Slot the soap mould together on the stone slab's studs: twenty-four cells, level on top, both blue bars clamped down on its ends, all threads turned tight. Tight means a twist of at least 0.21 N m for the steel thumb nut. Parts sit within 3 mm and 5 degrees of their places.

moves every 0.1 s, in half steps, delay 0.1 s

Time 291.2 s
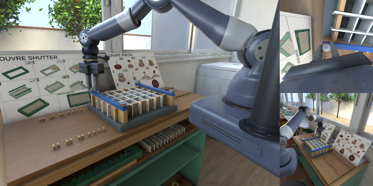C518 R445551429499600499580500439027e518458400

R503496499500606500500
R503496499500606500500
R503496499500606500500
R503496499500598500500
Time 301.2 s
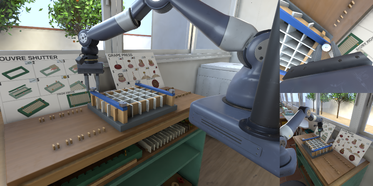C518 R445551429500600500402500482034e518458400

hold
R503498499
hold
R503498499502500501466
R503498499
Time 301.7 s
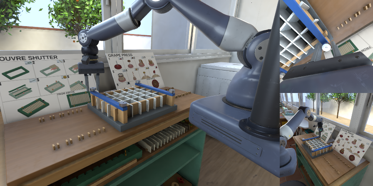C518 R445551429500600500406500465034e518458400

R503498499499500502500
hold
R502498501500500500500
hold
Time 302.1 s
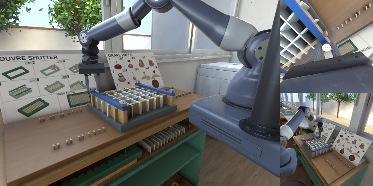C518 R446551429499600500406499465030e518457400

hold
hold
R503498499500508500500
R503498499500544500500
R503498499500586500500
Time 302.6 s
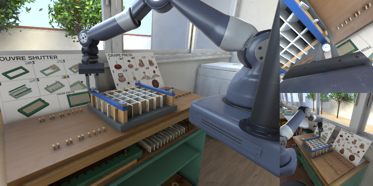C518 R445551429500600500406500467026e518458400

R503498499500606500500
R503498499500606500500
R503498499500606500500
R503496499500610500500
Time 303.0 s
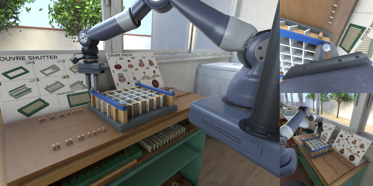C518 R445551429500600500407500536025e518458400

R503496499500608500500
R503496499500606500500
R503496499500608500500
R503496499500606500500
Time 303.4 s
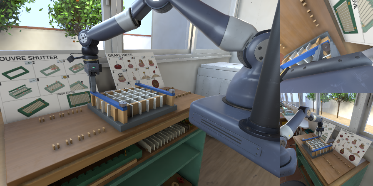C518 R445551429500600500473500596025e518458400

R503496499500608500500
R503496499500608500500
R503496499500606500500
R503496499500608500500
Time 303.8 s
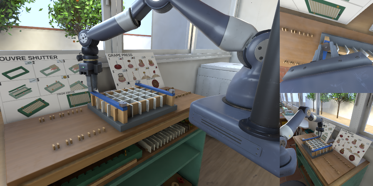C518 R445551429500600500551500586025e518458400

R503496499500610500500
R503496499500608500500
R503496499500608500500
R503496499500608500500
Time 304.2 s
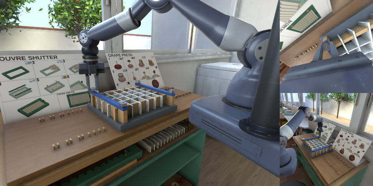C518 R445551429500600500598501522025e518458400

R503496499500608500500
R501496498500604500500
R501496498500586500500
R501496498500564500500
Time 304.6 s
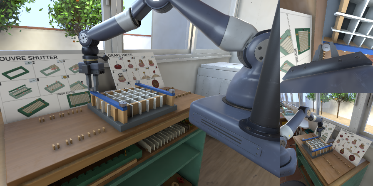C518 R445551429500600500589500454025e518458400

R501496498500554500500
R501496498500550500500
R501496498500538500500
R501496498500526500500
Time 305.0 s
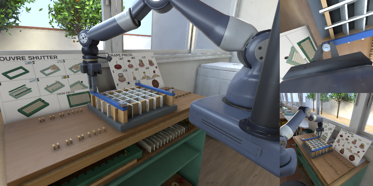C518 R445551429500600500561500421025e518458400

R503498499500492500500
hold
hold
hold
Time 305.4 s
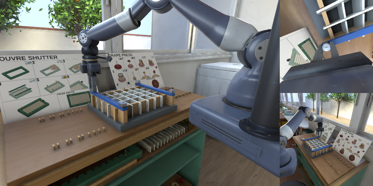C518 R445551429500600500559500419025e518458400

hold
R503498499500498500512
hold
hold
hold
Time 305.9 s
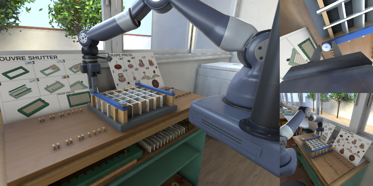C518 R445551429500600500560500420037e518458400

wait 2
R503492499
R503480499
R503466499
R503450499
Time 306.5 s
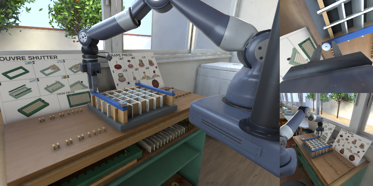C518 R446548429500600500560500420037e519456400

R505438498
R516428495
R532428489
R555442480
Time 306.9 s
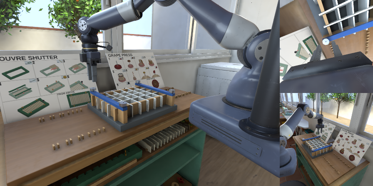C518 R448535428500600500560500420037e524448398

R569460474500500500523
R570470472
R562476475
R547482481
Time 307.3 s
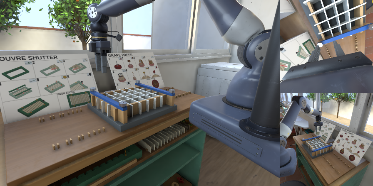C518 R461526423499600500560500420056e536434393

R532488489
R516494495
hold
hold
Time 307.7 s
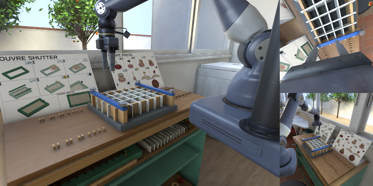C518 R466524420500600500560500420060e539431392

hold
hold
hold
hold
